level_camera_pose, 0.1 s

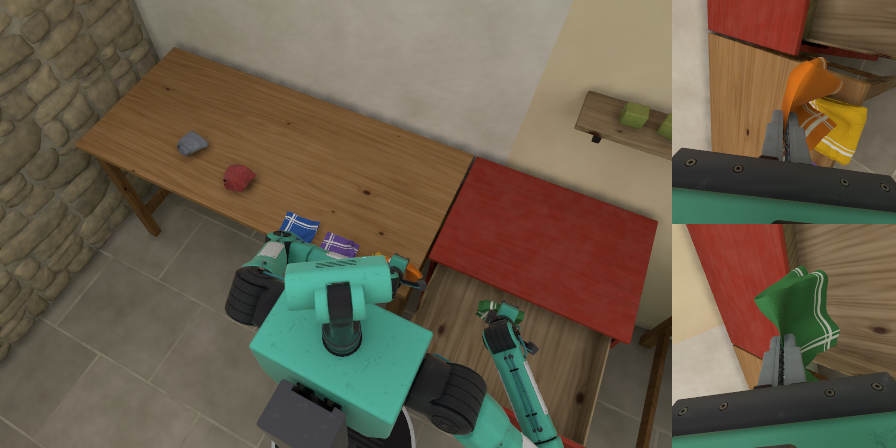R 449 1395 535, 33 71 62, -33 70 -63, 3. L 160 1395 691, 34 70 63, -32 71 -63, 4. Base. Camera 2385, -3 85 52, 100 4 0
R612849384533571562467570437003 L540849423534570563468571437004 B500500500

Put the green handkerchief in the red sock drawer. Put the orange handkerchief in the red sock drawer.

R612850384533571562467570437000 L540849423534570563468571437005
